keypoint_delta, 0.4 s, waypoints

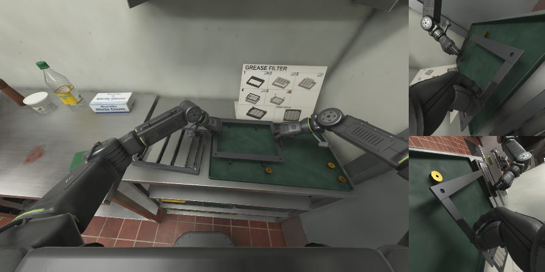R 351 501 399, 3 94 34, -100 0 10, 0, tips 11 34 104, 19 47 103, 2 46 106, -8 34 50, -18 33 45. L 47 501 429, 3 94 34, -100 0 10, 0, tips 13 -33 104, 21 -46 105, 5 -46 105, -8 -34 49, -18 -34 44. Base. Head 0 50. Camera 574, 0 77 63, 100 0 0

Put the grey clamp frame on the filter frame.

R412480492496501499505501499t504519491i500499499m503486493r500501498l500501499 L413480496500500500500500499t503479489i497510496m500509495r500499498l500500500 B500500500
